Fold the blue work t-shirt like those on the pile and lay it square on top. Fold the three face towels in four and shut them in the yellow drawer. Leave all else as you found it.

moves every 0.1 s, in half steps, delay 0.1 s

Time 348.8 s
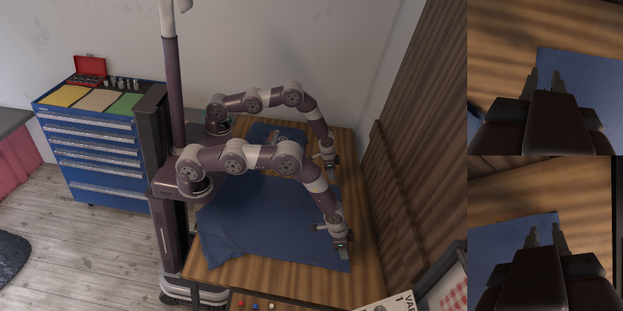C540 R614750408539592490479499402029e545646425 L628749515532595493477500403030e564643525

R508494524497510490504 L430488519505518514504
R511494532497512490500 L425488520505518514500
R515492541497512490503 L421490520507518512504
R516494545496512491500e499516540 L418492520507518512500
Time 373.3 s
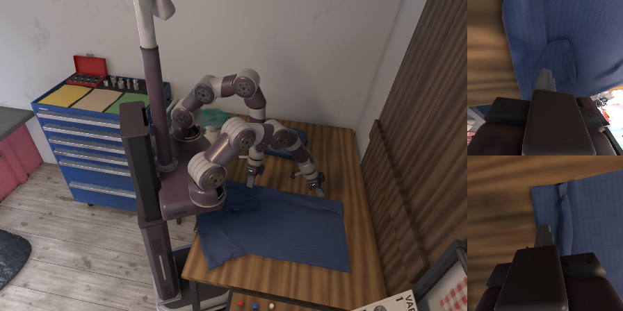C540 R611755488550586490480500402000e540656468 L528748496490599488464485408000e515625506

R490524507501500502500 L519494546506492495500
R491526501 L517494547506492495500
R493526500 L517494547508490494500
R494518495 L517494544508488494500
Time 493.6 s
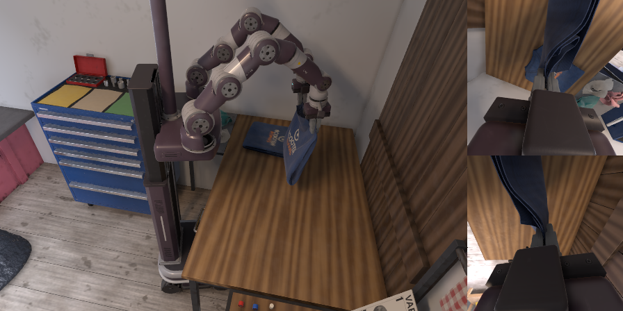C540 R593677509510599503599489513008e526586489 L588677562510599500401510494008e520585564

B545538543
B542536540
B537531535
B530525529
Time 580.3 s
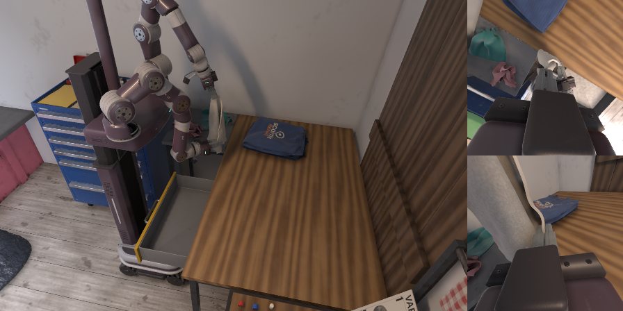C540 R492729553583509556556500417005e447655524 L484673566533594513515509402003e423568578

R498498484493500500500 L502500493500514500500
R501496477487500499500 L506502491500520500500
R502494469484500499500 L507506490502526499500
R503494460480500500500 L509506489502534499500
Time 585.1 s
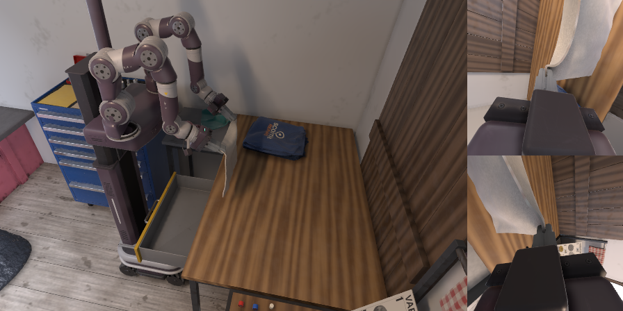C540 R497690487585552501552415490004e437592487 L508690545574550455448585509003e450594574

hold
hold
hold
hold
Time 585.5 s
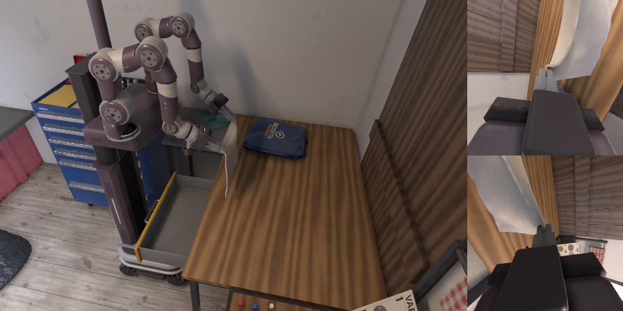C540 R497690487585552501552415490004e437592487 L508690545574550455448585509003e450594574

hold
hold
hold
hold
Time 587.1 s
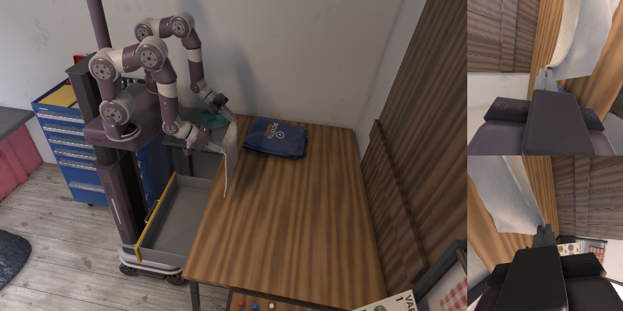C540 R497690487585552501552415490004e437592487 L508690545574550455448585509003e450594574

B494476500
B492468500
B489460500
B487453501
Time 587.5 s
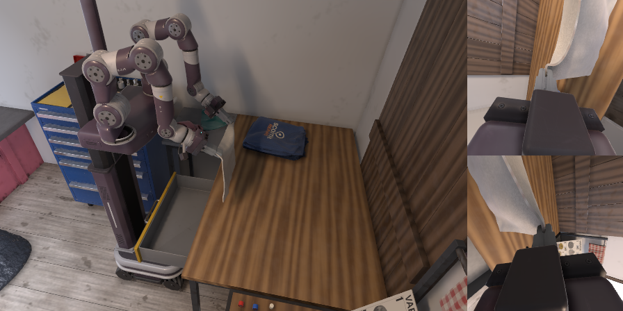C540 R492690478585552500552415490004e433592478 L504691536574550455448585509003e445594565

B486447501
B485442500
B483438500
B483436501
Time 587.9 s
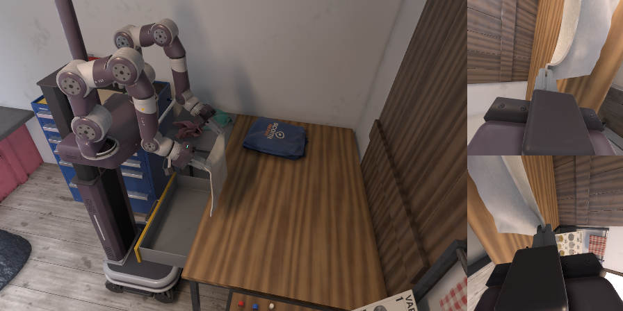C540 R482690457585552501552415490004e422592457 L493690515574550455448585509003e435594544

B483435501
B482435500
B483436500
B484439500
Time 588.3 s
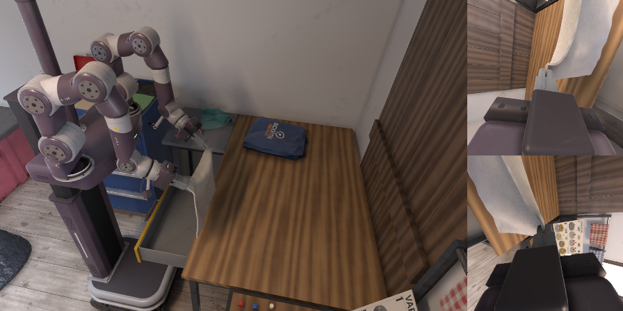C540 R469691430585552501552415490004e409592430 L480690488574550455448585509003e421594517

B485444500
B486449501
B488455501
B490462500
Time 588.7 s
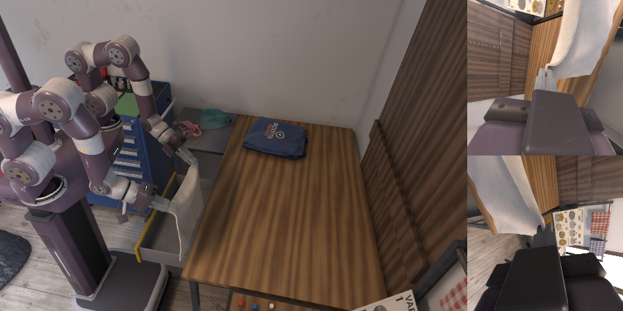C540 R457690406585552501552415490004e398592406 L468690464574550455448585509003e410594493

L502500506500502500500 B492470500
B495480500
B497488500
hold
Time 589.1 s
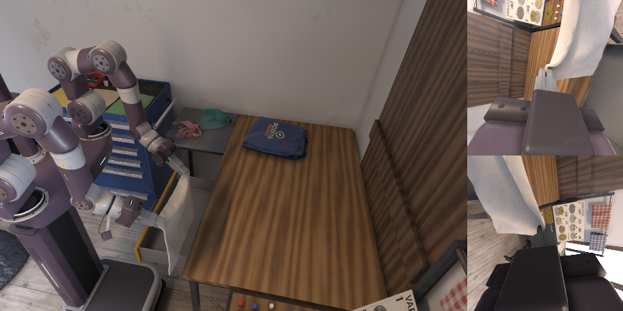C540 R451690393585552501552415490004e392592394 L462690451574550455448585510003e404594481

hold
hold
hold
hold
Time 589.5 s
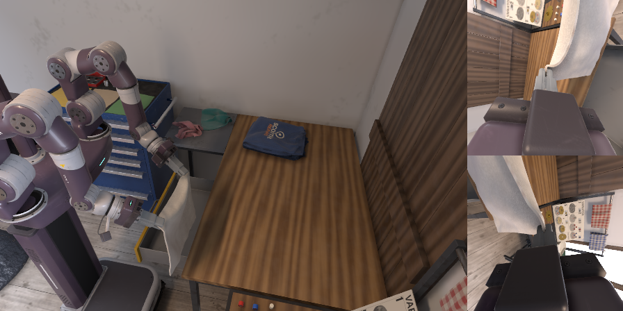C540 R451690393585552501552415490004e391592393 L462691451573550455448585510003e404594480

hold
hold
hold
hold
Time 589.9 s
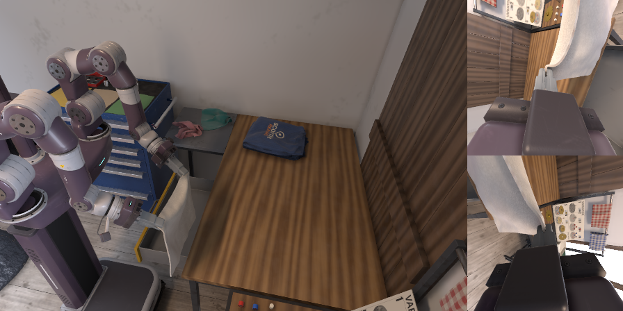C540 R451690393585552501552415490004e391592393 L462690450573550455448585510003e404594480

hold
hold
hold
hold
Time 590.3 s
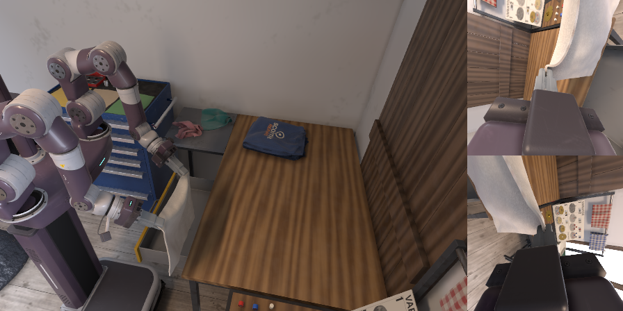C540 R451690393585552501552415490004e391592393 L462691451573550455448585510003e404594480

hold
hold
hold
hold
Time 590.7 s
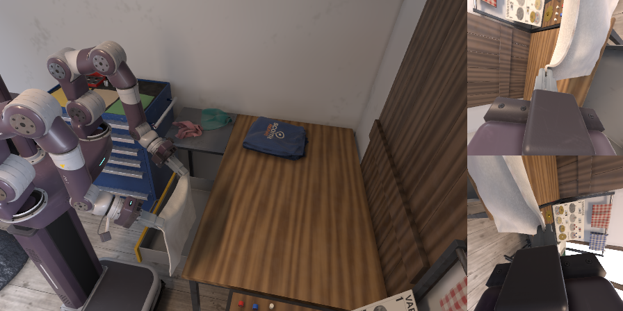C540 R451690393585552501552415490004e391592393 L462691451573550455448585510003e404594480

hold
hold
hold
hold
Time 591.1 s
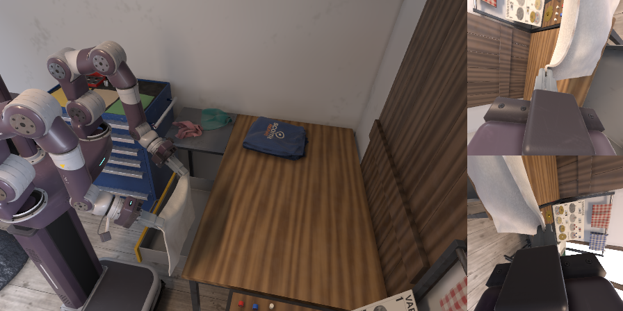C540 R451690393585552501552415490004e391592393 L462691451573550455448585510003e404594480

hold
R496502498 L496502501498502501500
R491508494 L496508501497506502500e519506506
R487518489501500502500 L496516501494512502500e535516511
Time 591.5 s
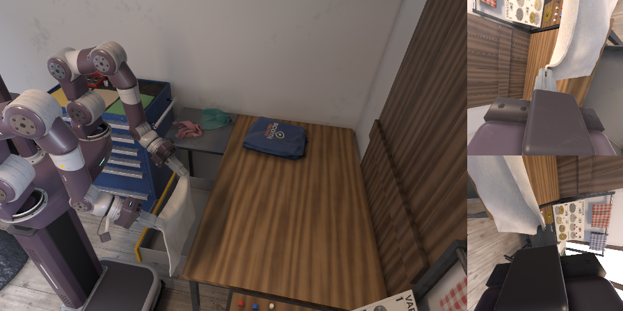C540 R450691392585552501552415490004e391592393 L462691451572551453447584510003e404595480

R486528488501500504500 L493526500491516504500e545528521
R489540488501500504500 L493538500489520505500
R493548490501500504500 L497548500489520505500
R504552492501500504500 L504554499492512506500
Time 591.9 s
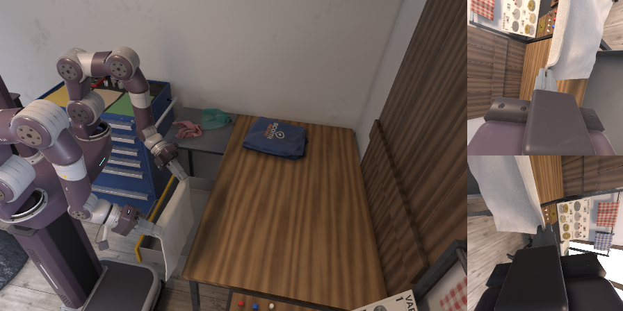C540 R448699390584554502554417489004e395597390 L461698451564549441446583511003e413600485

R514550495501500504500 L513552498498504504500
R527536493501500504500 L525536494501500504500
R537520490501500504500 L539520492502500506500
R546512489500500507500 L547512490505500506500
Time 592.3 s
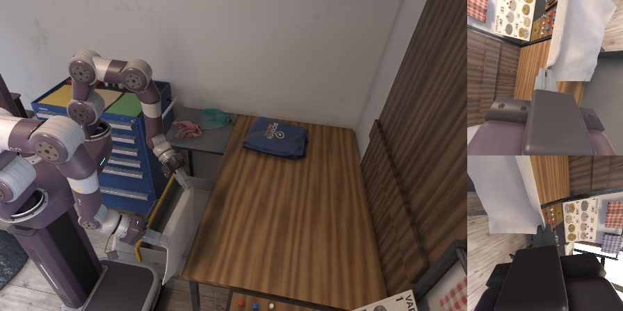C540 R453708388582557502557419489004e402606388 L466708450559550437443581511003e421611487

R552510490500500507500 L552510490505498506500
R550514491501500504500 L550516491
R545522490501500504500 L546522491501500504500
R541530492 L541530492
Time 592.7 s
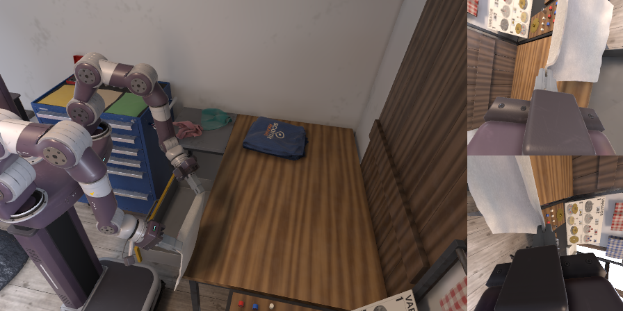C540 R465712386579561503561421489004e406609387 L478712447557553438440579512003e426614484

R539536492500502503500 L538536495501500502500
R536540491501502504500 L537540493501498502500
R535540494 L537540493502498503500
R535540494 L537540493
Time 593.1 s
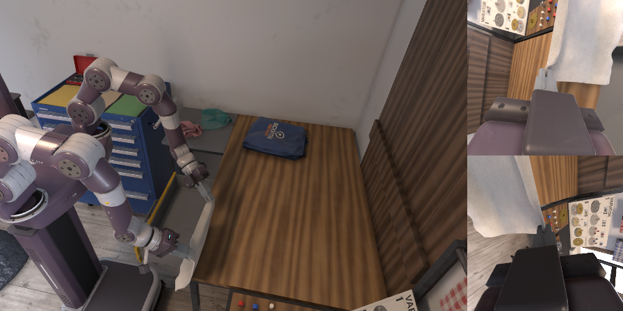C540 R474721384578563503563423488004e412616386 L487721445556555438438577512003e432622483

R536538491500500500500 L537538493
R536538491 L537538493
R537538493 L535538494
R535536494 L535538494
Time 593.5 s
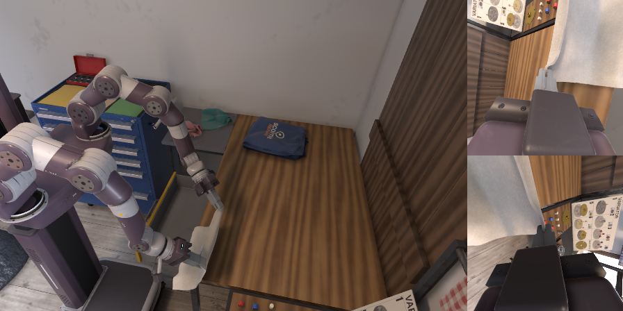C540 R483730383578563503563423488004e417627385 L496730444556555438437577512003e437633482

R534536492 L535536494
R527530493500500500500 L528530494
R521524495 L522524496
R512514496 L513514498
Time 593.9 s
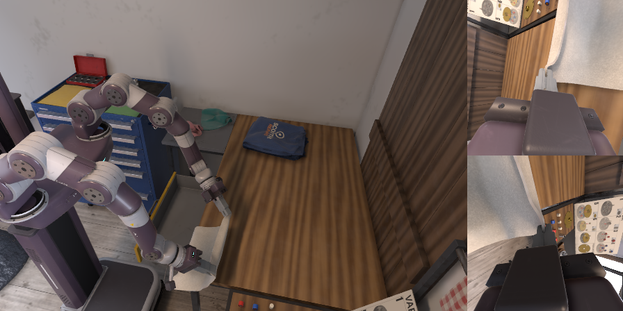C540 R491738381577563503563423488004e421636384 L503738442556556438437577512003e440643481

R506506498 L506506498
R502502499 L502500499
hold
L498500501
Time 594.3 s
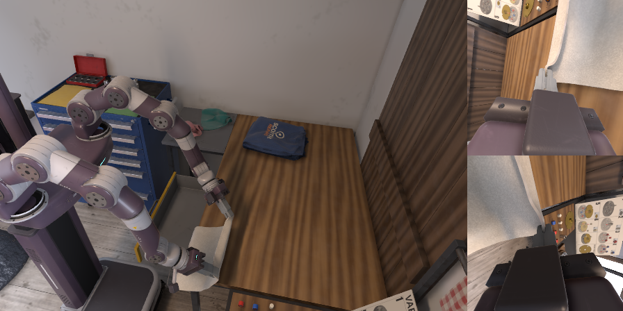C540 R493740381577563503563423488004e421640383 L505740442556555438437577512003e441646480

hold
hold
R500498500 L500498500
R503498500 L502498499
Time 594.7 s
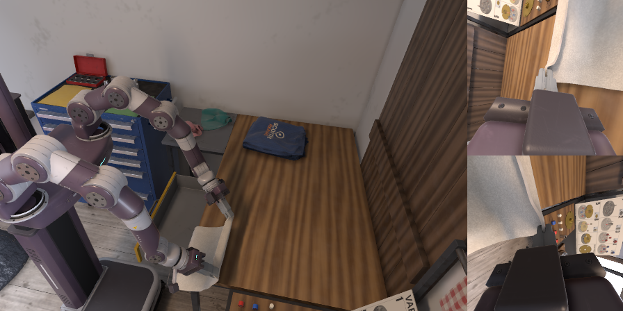C540 R493740381577563503563423488004e422640383 L506740442556555439437577512003e441646481

R507498500 L506498498
R512498499499500498500 L512498499
R518498497 L517500500499500498500
R520500497500500497500 L520502497
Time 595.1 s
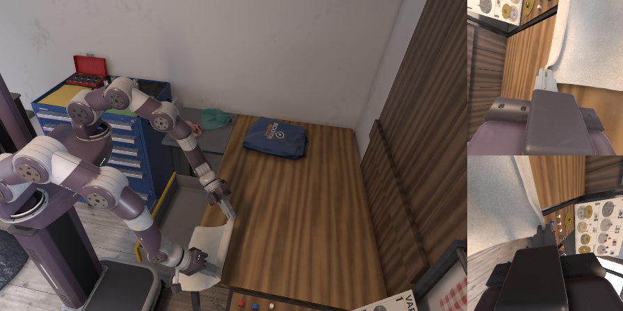C540 R495740381578563503563423488004e422641384 L508740442556555438437577512003e441647480

R522500499500500497500 L522500496500500497500
R523498498 L520500497500500497500
R518500497499500498500 L519500499
R513500498 L514498499500500497500
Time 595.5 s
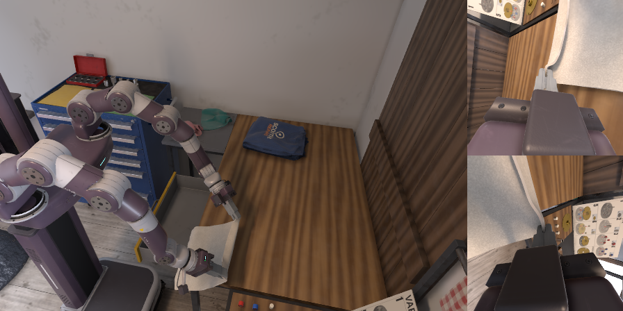C540 R501741380579562503561422488004e423643384 L513741441557554438438578512003e442651480

R507498500500500497500 L507500500
R503498500 L504498499
hold
hold
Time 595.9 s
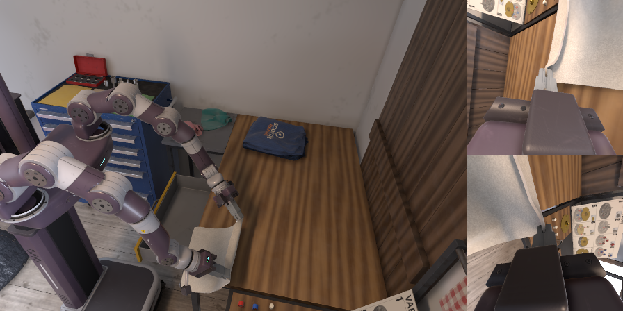C540 R503741380579561503561421488004e424645384 L515741441557554438439579512003e443653480

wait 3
R498496501
hold
hold
R497498500
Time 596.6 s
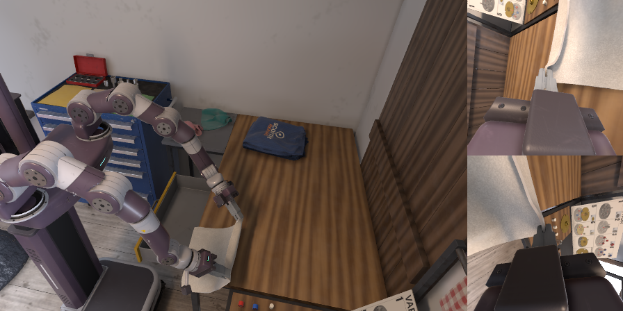C540 R503741380579561503561421488004e424645384 L515741441557554438439578512003e443653480

hold
L500498500
R500498503 L504498502
R502500506 L511498505
R503500510 L520498507
R504500512 L521498509499500498500
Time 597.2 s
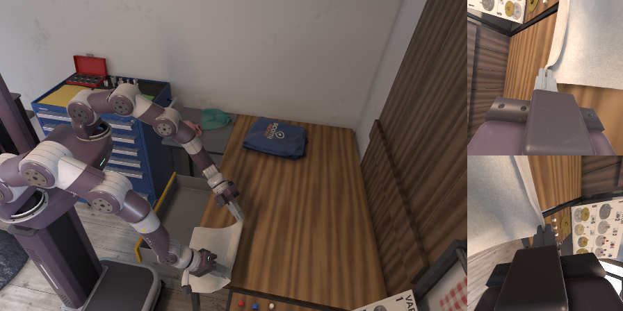C540 R503741381579561503561421488004e424645384 L517741441557554438439578512003e443654481

R495500511499500498500 L504498509
R482500506498500497500 L481498509499500496500
R465498503 L456496507499500496500
R454498504499500496500 L440496506499500496500
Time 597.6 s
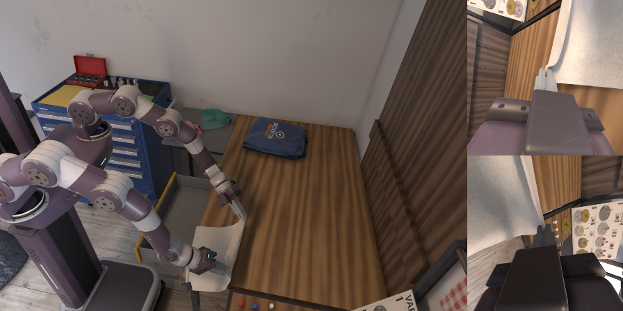C540 R502742383580560502560421489004e423646386 L518742443558552438440580511003e443655482

R452498505 L438500506499500496500
R454502504499500496500 L442504505499500496500
R455510503498500494500 L448508506499502496500
R456516505498500494500 L452516505498502494500
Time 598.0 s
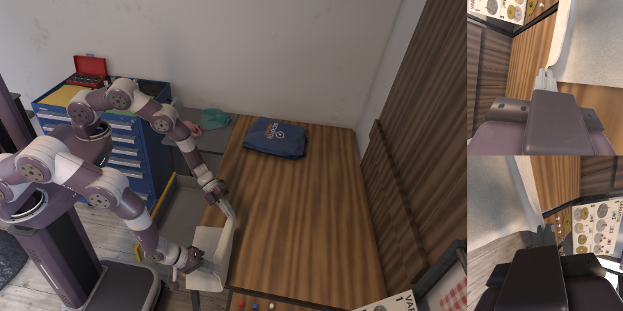C540 R492742384582558502558419489004e421644386 L505742445560550438443581511003e440651483

R454524504498500494500 L452524505498500494500
R454526504500500493500 L452526505498500494500
R455526503500500493500 L454526504500500493500
R455528503500500493500 L455526503500500493500
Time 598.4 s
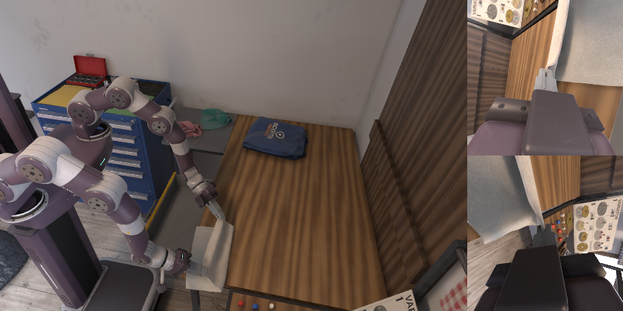C540 R483747385584554501554416490004e419648386 L495747446562547437446584510003e437654484

R458526503499500491500 L458526503497500492500
R458528503497500492500 L458528503497500492500
R465524503498500494500 L465522503499500491500
R474518502498500494500 L472518503
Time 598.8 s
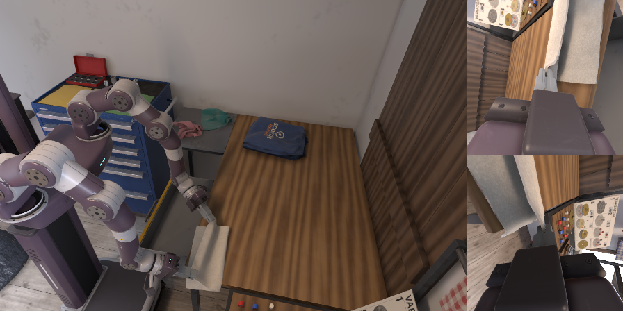C540 R473753386587549501549413491004e416656386 L486753447564543436451587509003e434661484

R481512501499500496500 L481512501500500497500
R486508501 L488506501
L493502500499500498500
hold
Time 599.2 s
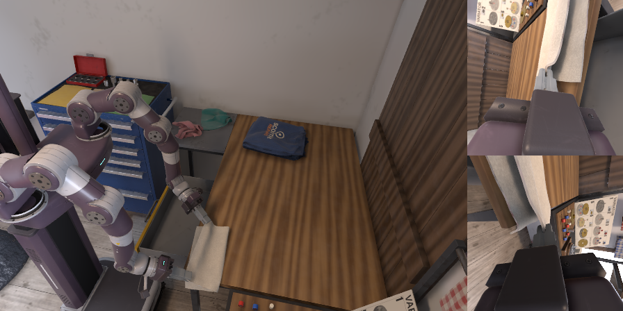C540 R469757386588547501547412491004e415661386 L482756447565541436454588509003e432665484

L498498501
hold
hold
R499500498499502498500 L497500500
R498500497500502497500 L494500499500500497500
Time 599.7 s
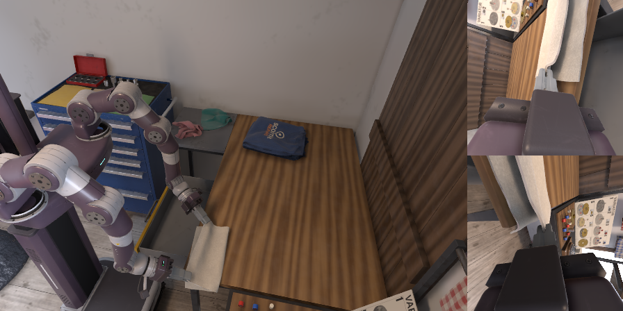C540 R469757386588547501547412491004e415661386 L481757447565541436454588509003e432665485

R495502496500500497500 L489502498
R492506493499500496500 L483504497499500496500
R492508489498500494500 L478508496498500494500
R491510487500500493500 L473512497498498494500
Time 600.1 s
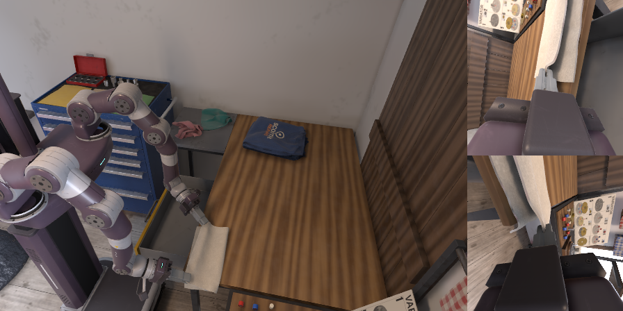C540 R468758385590544500544411491004e414663385 L479758447566539436456589509003e431667484

R489514488500500493500 L473512497498498494500
R487516489 L473514497499500496500
R489514491499500498500 L479514498499500496500
R491510491499500498500 L484510499
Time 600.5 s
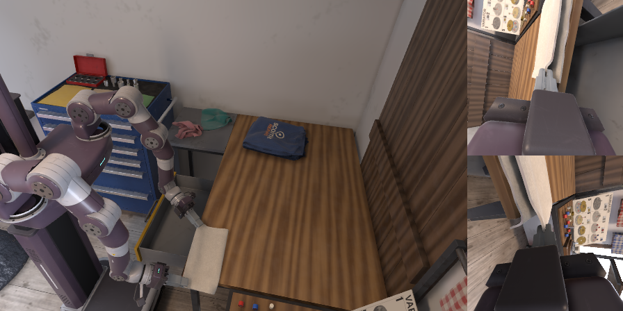C540 R466762382591541500541409492004e412669383 L473761446568536436459591508003e429671483

R494508495500502497500 L487506499
R495504496 L493504500
L496500501
hold
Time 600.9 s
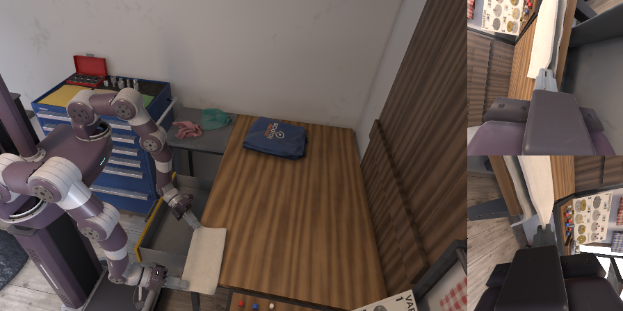C540 R466763381592539500539408492004e411672382 L472763445568535436460591507003e427674483

hold
hold
R502500499 L503498500
R506500498 L507498500
R509498499 L509498499502500499500
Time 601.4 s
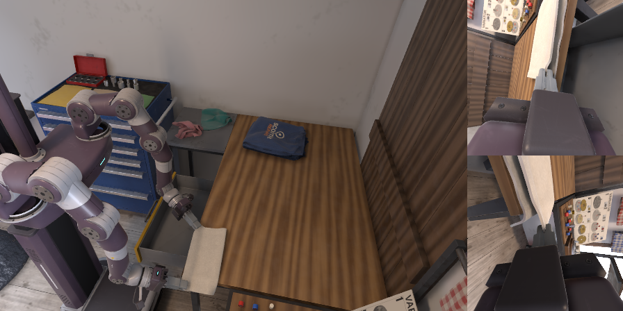C540 R466763381592539500539408492004e411672382 L472763445568535436460591507003e427674483

R509496499 L509498499
R504498499
hold
hold
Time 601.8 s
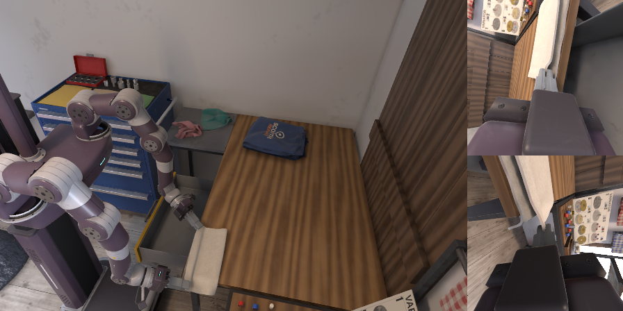C540 R468763381592540500539408491004e411672382 L474763445568535436460591508003e428674483

hold
R499494498500500500503 L500496500500500500510
R502490499500500500516 L502492499500500500517
R502490499 L502490499
R503490500 L502494499498500501500
